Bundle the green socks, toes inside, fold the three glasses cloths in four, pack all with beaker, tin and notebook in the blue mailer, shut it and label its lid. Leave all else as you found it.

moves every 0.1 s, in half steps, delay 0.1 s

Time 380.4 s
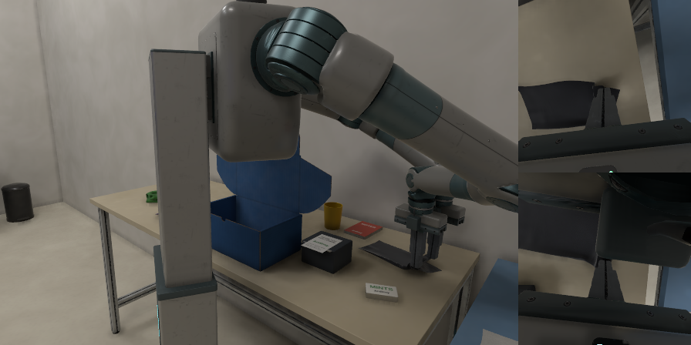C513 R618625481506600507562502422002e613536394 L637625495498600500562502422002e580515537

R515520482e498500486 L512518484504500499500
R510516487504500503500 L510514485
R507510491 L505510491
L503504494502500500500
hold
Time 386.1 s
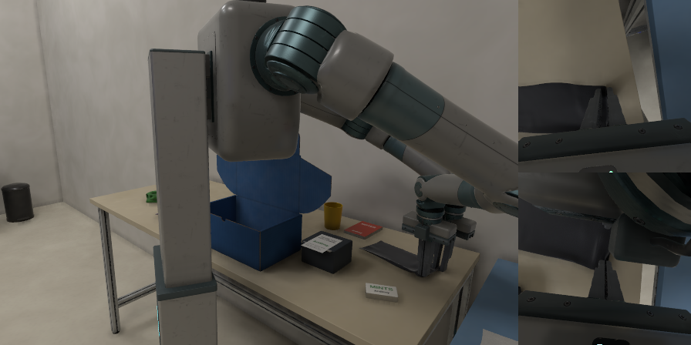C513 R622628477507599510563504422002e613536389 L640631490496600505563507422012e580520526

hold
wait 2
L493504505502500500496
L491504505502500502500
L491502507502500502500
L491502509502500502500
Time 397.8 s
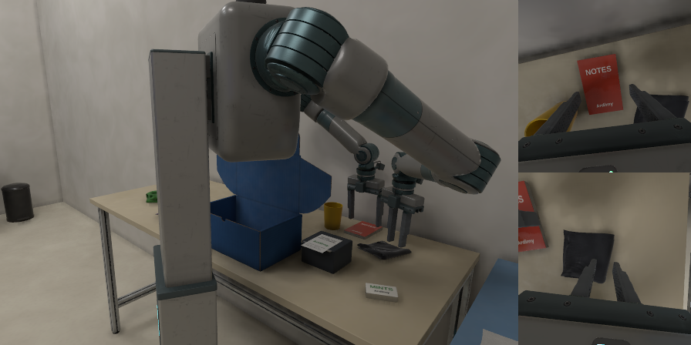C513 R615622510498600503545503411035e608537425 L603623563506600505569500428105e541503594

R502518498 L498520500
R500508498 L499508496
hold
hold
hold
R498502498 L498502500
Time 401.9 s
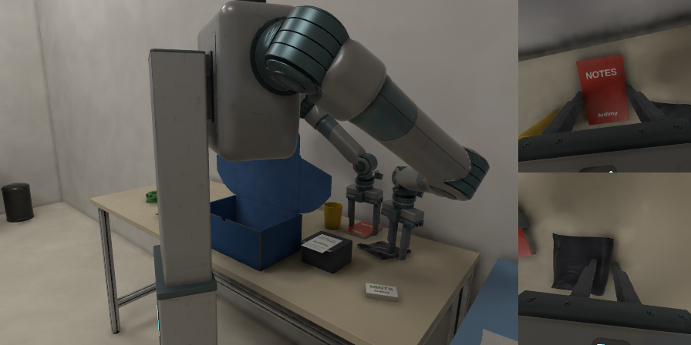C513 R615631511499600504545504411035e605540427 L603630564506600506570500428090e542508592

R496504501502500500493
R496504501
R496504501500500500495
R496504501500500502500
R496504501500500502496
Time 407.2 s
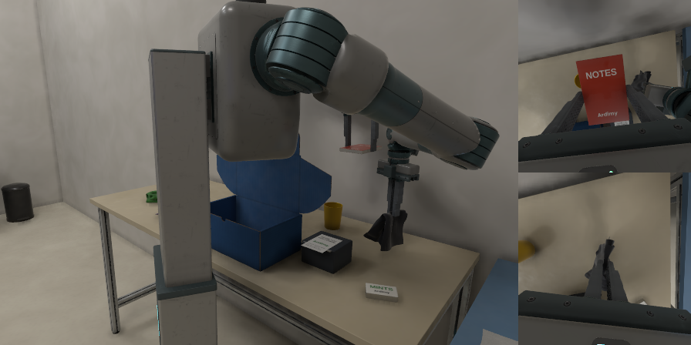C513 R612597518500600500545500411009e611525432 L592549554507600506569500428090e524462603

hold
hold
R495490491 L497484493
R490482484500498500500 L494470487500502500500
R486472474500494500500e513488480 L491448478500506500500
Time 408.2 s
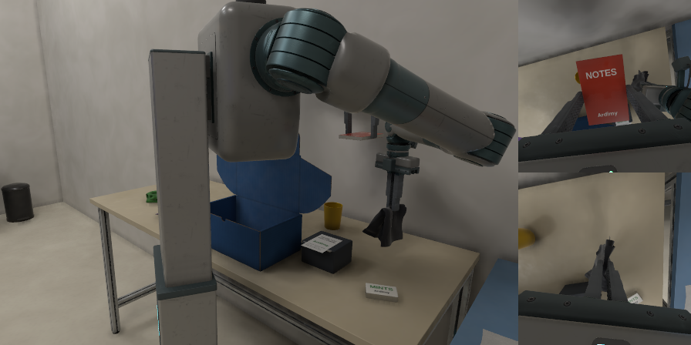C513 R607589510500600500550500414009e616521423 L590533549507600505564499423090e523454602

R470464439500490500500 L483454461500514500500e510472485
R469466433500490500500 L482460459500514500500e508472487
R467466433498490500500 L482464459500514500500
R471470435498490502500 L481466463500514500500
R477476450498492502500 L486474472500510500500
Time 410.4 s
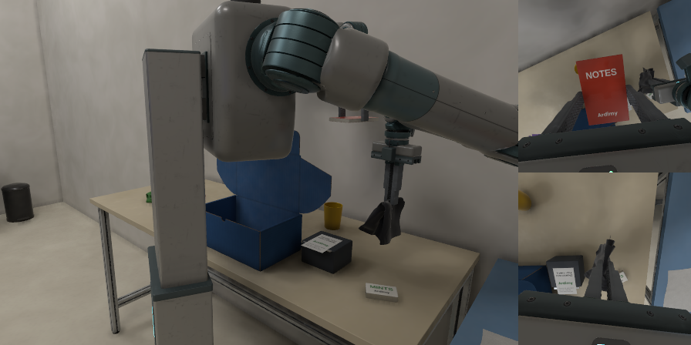C513 R598579491500600500560500420009e618518408 L578521540507600505554500416090e516447599

R525498481500504500500 B491502509
R529498478500504500500 B490502510
R534498477500506498500 B490502511
R536498477500506498500 L499496496 B489502512
R538498475500506500500 B488503513
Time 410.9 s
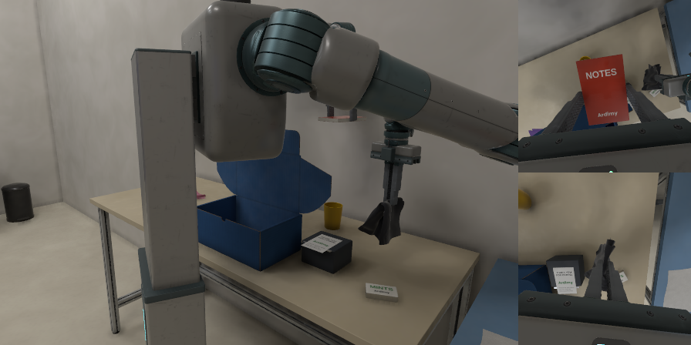C513 R598579491500600500560500420009e615517407 L569521543507600505557500418090e505447600

R538498473500506500500 B487503514
R538496473500506500500 B487503515
R542498472500508498500 B487503515
R545498470500508498500 B486503515
R549500469500508500500e507488467 B485503516
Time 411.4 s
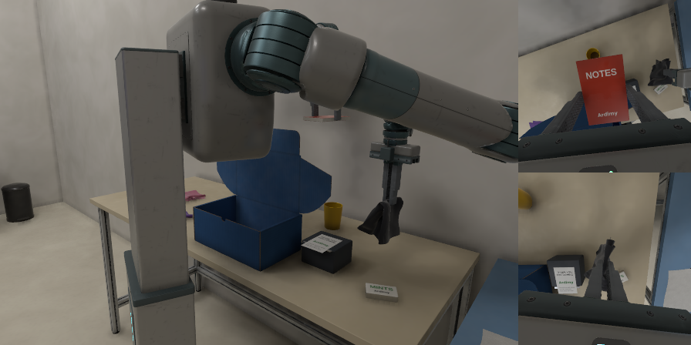C513 R598579491500600500560500420009e611516407 L556521547507600505562500421090e489447600

R547498468500508500500 B485504517
R549496467500508500500 B485504517
R549498469500508500500 B484504517
R551498467500508500500 B484503518
R552498465500508498500 B484504518
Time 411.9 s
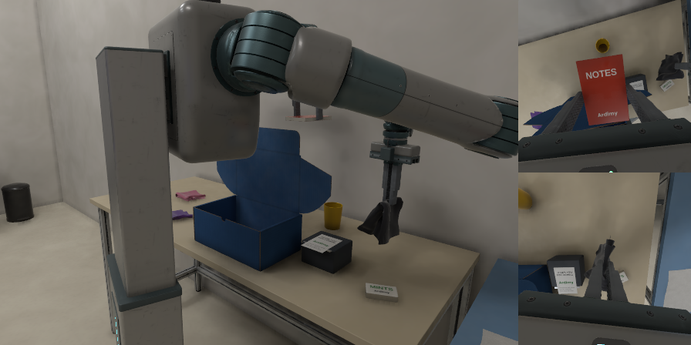C513 R597579491499600500561500421009e607514406 L540521550507600506567500426090e470447599

R554498465500510498500 B484504518
R554498465500510498500 B483504518
R554498465500510500500 B483503518
R554498463500508500500 B483504518
R554498463500508500500 B483504519
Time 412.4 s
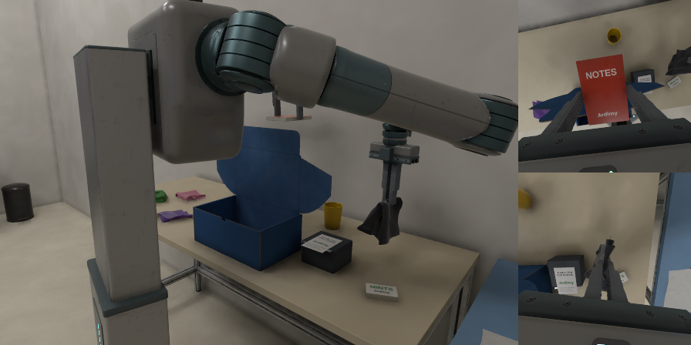C513 R597579491500600500560500420009e601512405 L524521552506600506572500430090e450447596

R554498465500508498500 B483504519
R553498467500510498500 B484503518
R553498467500508500500 B484504517
R553498467500508500500e504490474 B484504518
R551498467500508500500e505486479 B484504518
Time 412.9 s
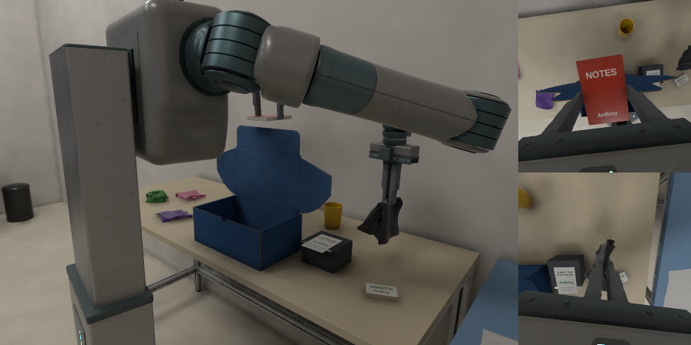C513 R597579491500600500561501421009e595511406 L507521554506600507577500436090e430447592

R547496468500508498500 B485503517
R547498468500508498500 B485503516
R547498470500508500500 B485503516
R547498470500508500500 B486503516
R544498472500508500500 B487503515
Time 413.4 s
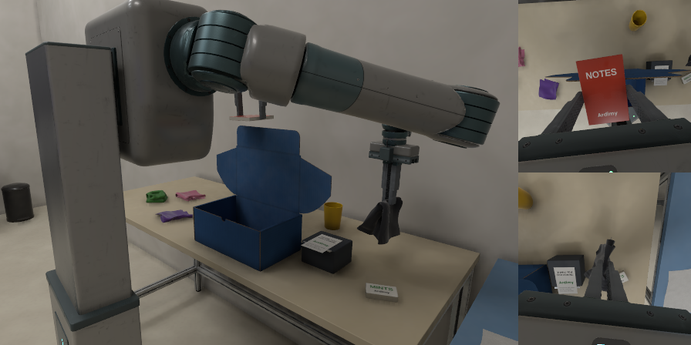C513 R597578491500600500561500421009e591509406 L492521554505600507580500441090e412447588

R542498474500508500500 B487503514
R540500473500506500500 B487503513
R538498473500506498500 B488503513
R536498475500506498500 B489503512
R531496478500506498500 B490502511
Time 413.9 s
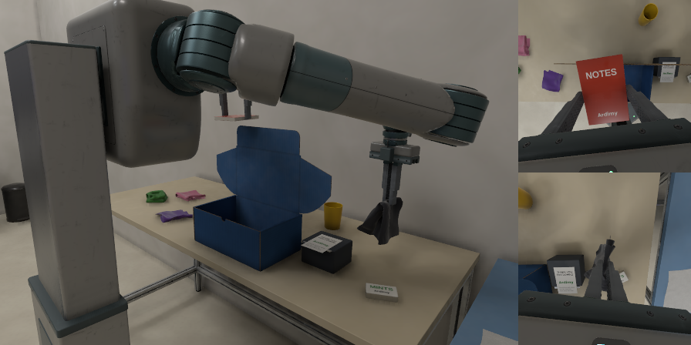C513 R597579491500600500561500421009e586508406 L479521553505600507583500445090e398447583

R531498480500506500500 B491502511
R529498482 B491502510
R527498484500504500500 B492502509
R522498485 B493502507
R518498486500504500500 B494502507
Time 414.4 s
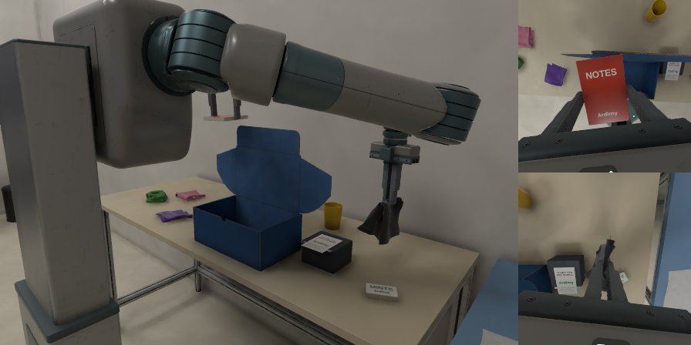C513 R597579491500600500561500421009e583508406 L471521553505600507585500448090e389447579

R516498488 B495501506
R514498490 B496501505
R511498492500502500500 B496501504
R509498493
B498500501
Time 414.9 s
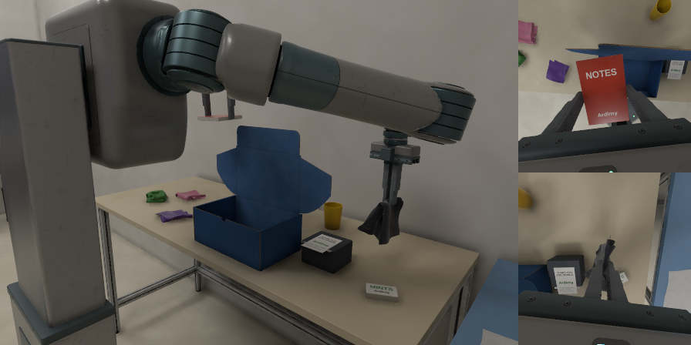C513 R598579491500600500561501421009e582508407 L466521552505600507586500449090e384447578

R503498496
hold
R498498498
hold
hold
hold
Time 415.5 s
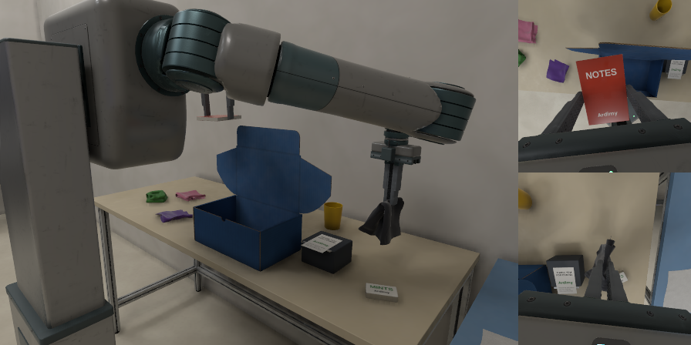C513 R598579491500600500561501421009e582508406 L466521552505600507586500449090e384447577

R491494491 L506510485500502500500
R482492481500498500500 L516522470500504500500
R470488467 L534542448500506500500
R462484458500496500500 L546554432500508500500
R457482451500496500500 L552564419500510500500e603514499
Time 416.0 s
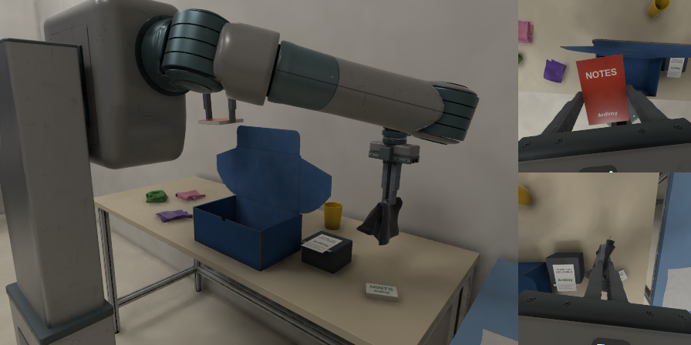C513 R594577487500600500561500421009e582507401 L470526546504600507585500447090e394448578

R453480449500494500500 L555568415500510498500e612516492
R451480448 L554572419500510498500
R449480450498496502500 L550574422500510498500
R444482452498496502500 L546580432500510500500
R444482454498494502500 L543584442498510500500
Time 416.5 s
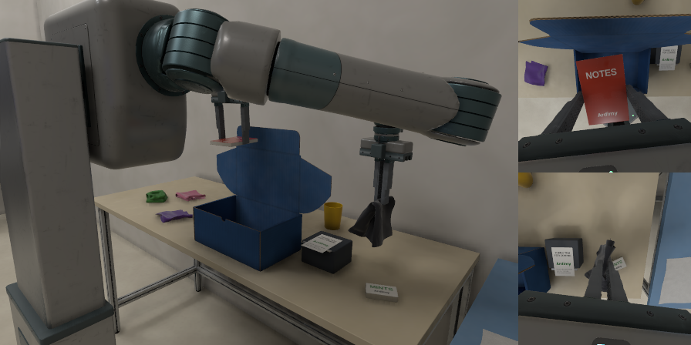C513 R584574476500600500564500423009e582506390 L483543529505600508581501441090e419454576

R440480457500494500500 L541592451498510500500
R435480460500494500500 L542598458498510498500e579568483
R430480464500494500500 L544604464500508498500
R428482465498494502500e500490484 L543608470500508498500
R430482470498494502500 L536612477500508498500
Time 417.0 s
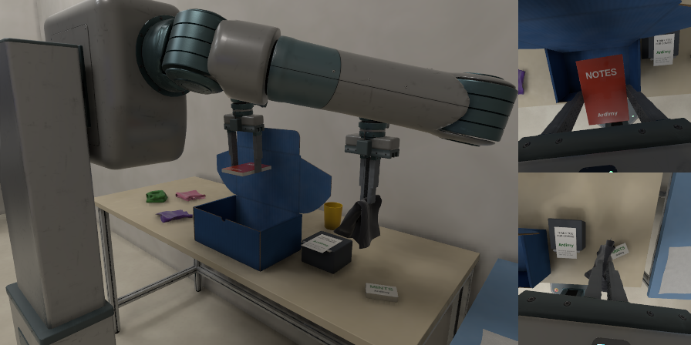C513 R571570467501600501568500426009e582504382 L493565518505600507576501435090e437469572

R431484474500494502500 L529614484500508498500
R430484480500494502500 L518616490
R430484482500494502500 L511616495
R431484488500494500500 L504616499
R432486494500494500500 L502616500e514586484
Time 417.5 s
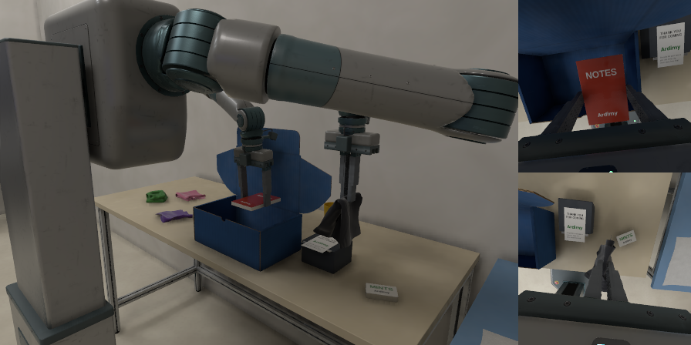C513 R556567462500600500571500430009e582504381 L499591515505600506573500432090e445489568

R433486500 L500618500e513582482
R435488503 L498616500
R438490507498498500500 L498612500
R442492510 L496602499
R454492510 L496580499
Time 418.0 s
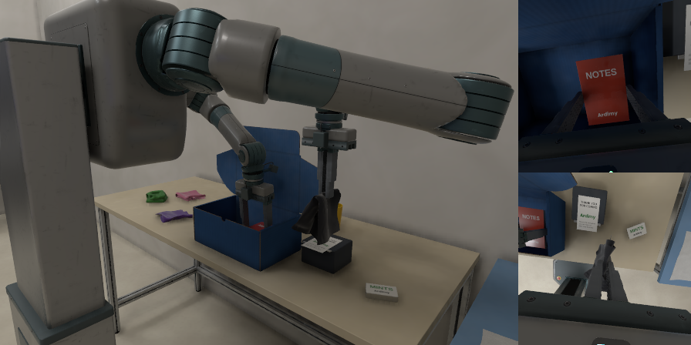C513 R542564462501600500573500432009e582505389 L500618515505600506573500432090e447508564

R467494507 L496556499
L498528500
R490496499
hold
R496498499
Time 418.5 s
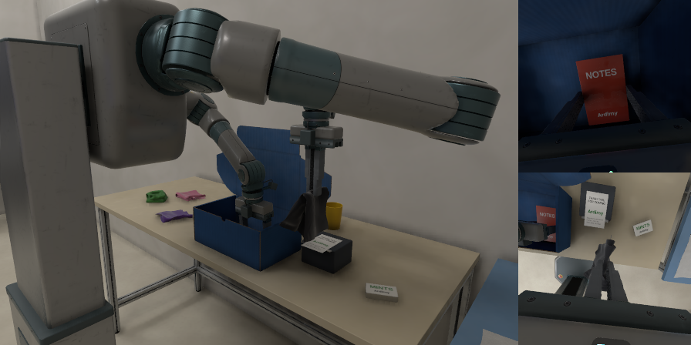C513 R537563463500600500573500432009e582506393 L500628515506600507573500432090e447513562

hold
hold
hold
R496498501 L496498501
R493498503
L496498501
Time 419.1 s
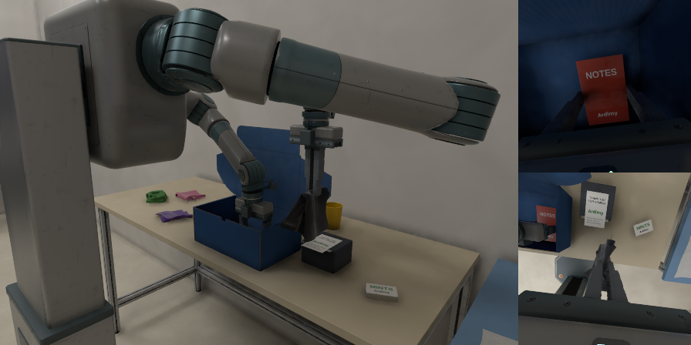C513 R537564463500600500573500432009e582506393 L499628516506600506573500432090e447513562

L496498501
hold
hold
hold
hold
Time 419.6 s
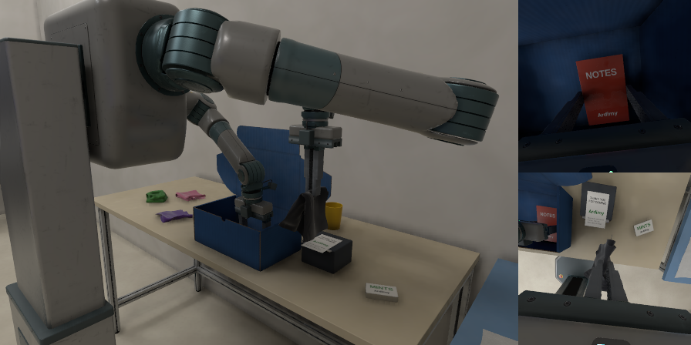C513 R537564464500600500573500432009e582506394 L499628516506600506573500432090e446513562

hold
L498502500
L498506500
L496508499
L496508499
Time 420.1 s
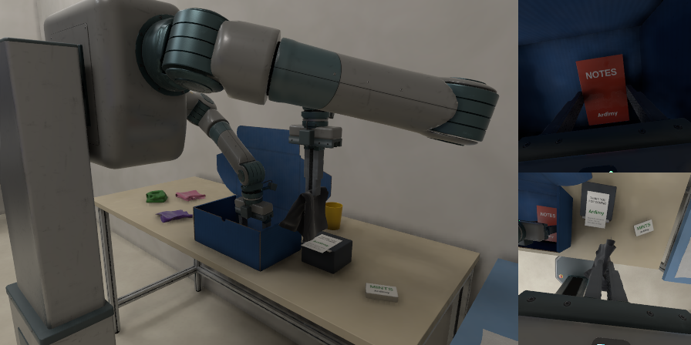C513 R537564464500600500573500432009e582506394 L499629516506600506573500432090e446514562

L496508499
L498508500
L498498500
hold
hold
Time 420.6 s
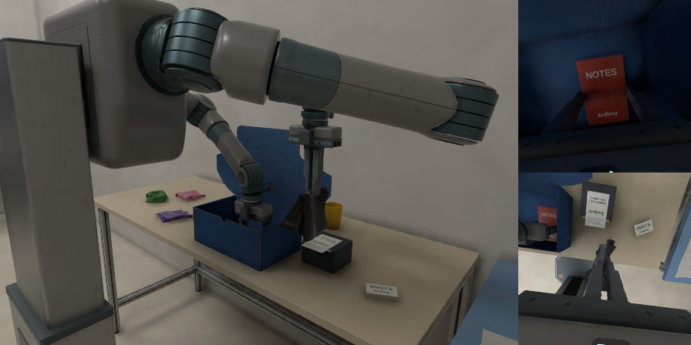C513 R536564464500600500573500432009e582506394 L499630516506600506573500432090e446515562

hold
hold
hold
L498498500500500500512
hold
hold
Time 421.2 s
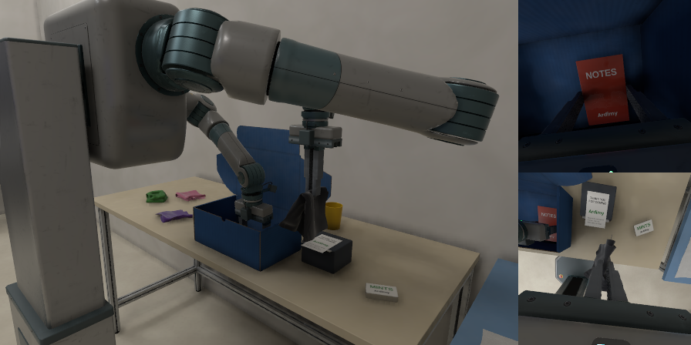C513 R536564464500600500573500432009e582506394 L499630516506600506573500432102e447515562

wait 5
L496480499
L496458499
L498426500
R496498501 L498404500
L498390500500500498500
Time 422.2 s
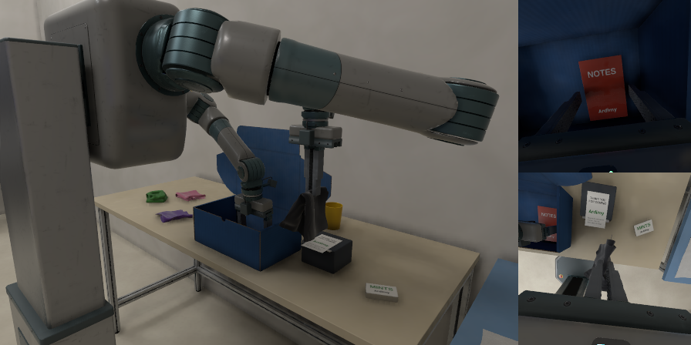C513 R536564464500600500573500432009e582506394 L499621516506600507573500432102e446507565

R495498503 L494388501500500500495
R493498507 L487386508
R486496514 L475388519500500500496
R478494525 L457394532e448414537
R471494536 L441404544500500500496
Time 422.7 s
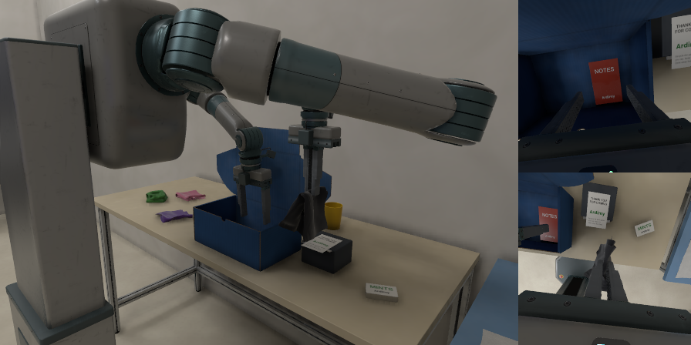C513 R535564465500600500573500432009e582507398 L497596518507600507573500432093e440489571

R467496548 L432424553500502502500
R466496556 L427444556498504502496
R466498570 L422460562498504502500
R466498582 L418468567498504502496
R462498596502500500500e477500602 L410474574500506502500
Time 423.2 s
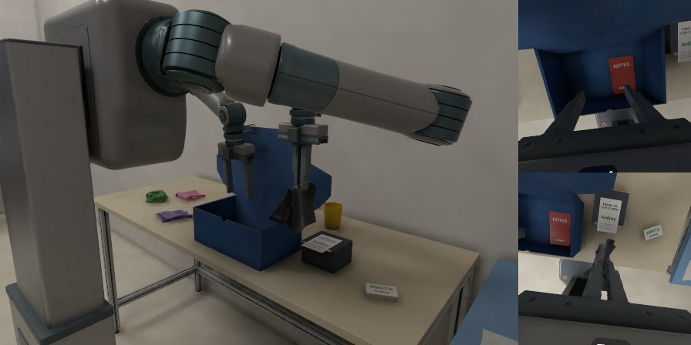C513 R529563478500600499573499432009e580509415 L482582530507600506572499431081e419478580

R459498603e476476608 L406478577500506502496
R455498605e472472609 L406482579500506502500
R451498602e464482610 L404486577500506502496
R442498597 L408490576500506502500
R435498590 L411496572500506502496
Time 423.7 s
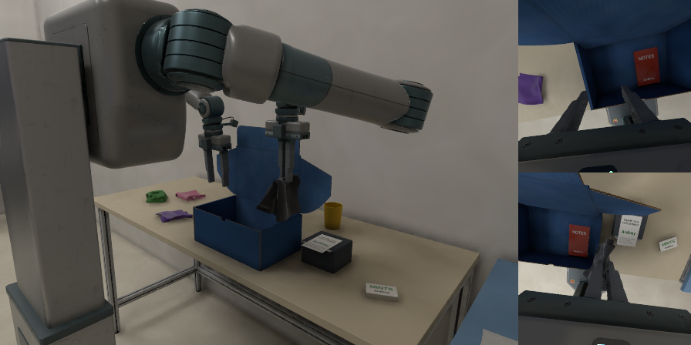C513 R519563501500600500573500432009e573506440 L461578548506600505569499427073e388473583

R427502584 L415500571500508502500e380512491
R423506582 L415502569499508504496e377530486
R418510581 L415504569499508504500
R416514581 L416506567499508504496
R414518578 L420506567500508502500
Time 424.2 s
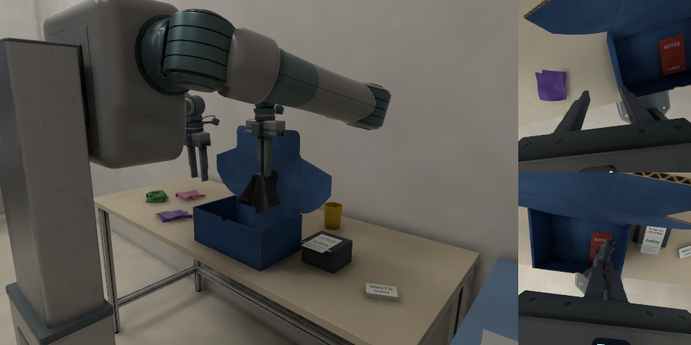C513 R502565520500600499573499432009e559507462 L442578564505600503564499423061e360478580

R418522575 L422508567500508502496
R421528571 L425510570497510504500
R425536568 L429512571497510504496
R432548563e426520554 L434514567497510506500
R441554556e431518547 L439516562499510506496
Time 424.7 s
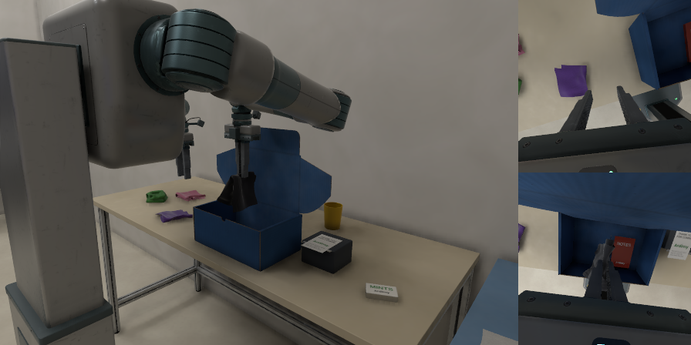C513 R484571537500600499573499432009e541511477 L425581580503600501558499419053e344480573

R456546542e443520534 L453514548499508504500
R469532530e458516522 L467508532500506502496
R484516514 L482502516
L493498505502502502496
R498500498
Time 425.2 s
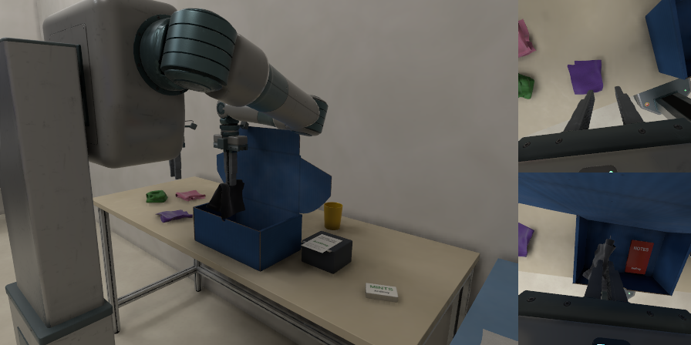C513 R476580546500600500573500432009e533514482 L416584589501600499554499416041e340481572

L500498498500500500495
hold
hold
hold
hold
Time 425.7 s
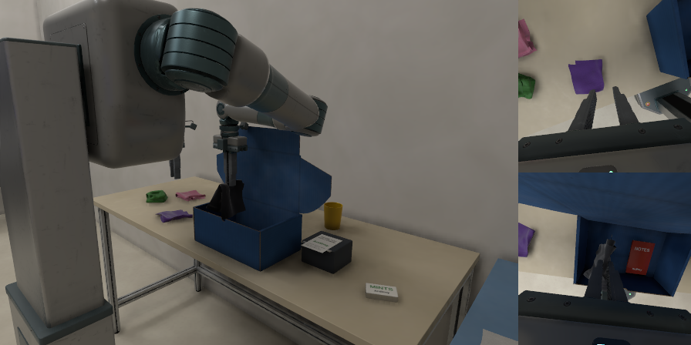C513 R476580546500600500573500432009e533514482 L416584590501600499554499416036e340481572

R503498494 L503496494
R505496493 L505496493
hold
hold
hold
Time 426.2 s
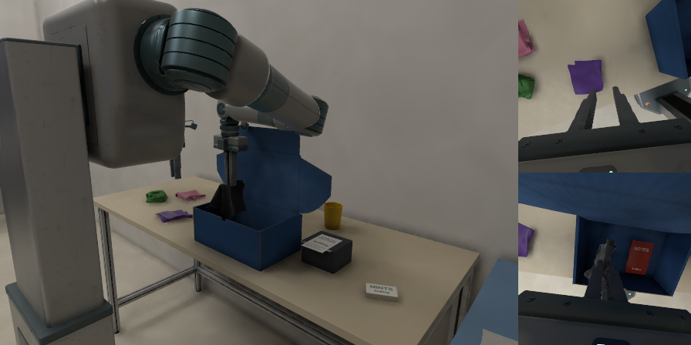C513 R476580545500600500573500432009e533514482 L417584589501600499554499416036e340481572

hold
hold
hold
hold
hold
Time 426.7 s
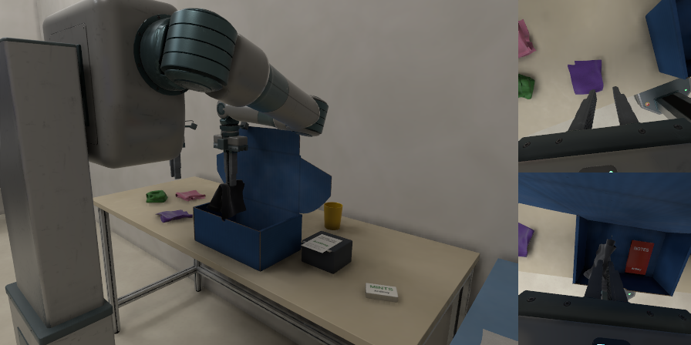C513 R476580545500600500573500432009e533514482 L416584589501600499554499416036e340481572

hold
R496508499
R493520503
R489536508498500500500
R484548512
R479554517
R477556519502500500500
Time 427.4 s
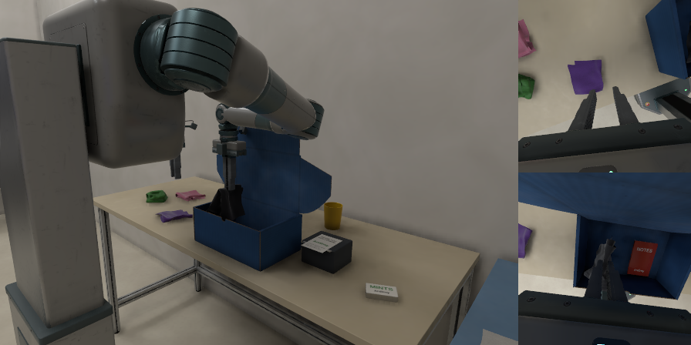C513 R474587547500600499573499432009e528518483 L416584589501600499554499416036e340481572

R473552520
R475546521
R479534517
R486524510
R491512505
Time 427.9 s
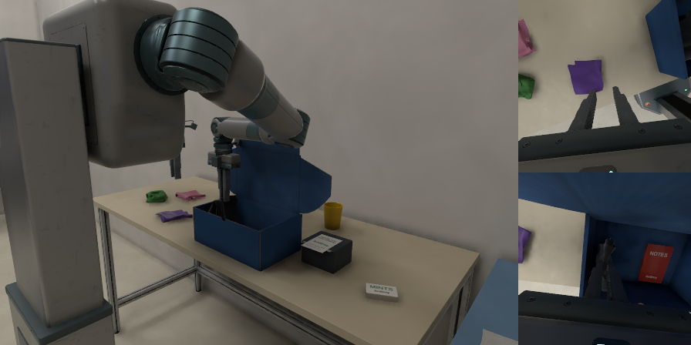C513 R469598552500600499573500432009e520523485 L416584589501600499554499416036e340481572

hold
hold
hold
hold
hold
